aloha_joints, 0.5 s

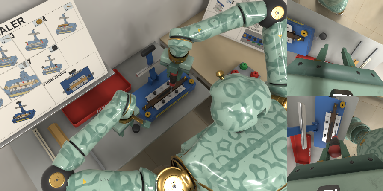R joints 148 13 -115 103 -71 87 103, 410 -25 233, -1 0 -100, -83 -55 0, 29. L joints 121 61 -98 136 -111 109 -124, 359 231 142, 1 0 -100, -28 96 0, 44. Torso joints 267. Base. Camera 1 392 1096, 41 -27 -87, -55 -83 1
[2.119, 1.062, -1.714, 2.375, -1.943, 1.906, -2.167, 0.40, 2.580, 0.234, -2.005, 1.794, -1.236, 1.519, 1.799, 0.26, 0.267, 0.000, 0.000, 0.000]

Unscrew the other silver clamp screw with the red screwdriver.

[2.119, 1.060, -1.715, 2.373, -1.942, 1.906, -2.167, 0.40, 2.502, 0.252, -1.925, 1.782, -1.345, 1.608, 0.593, 0.00, 0.267, 0.000, 0.000, 0.000]
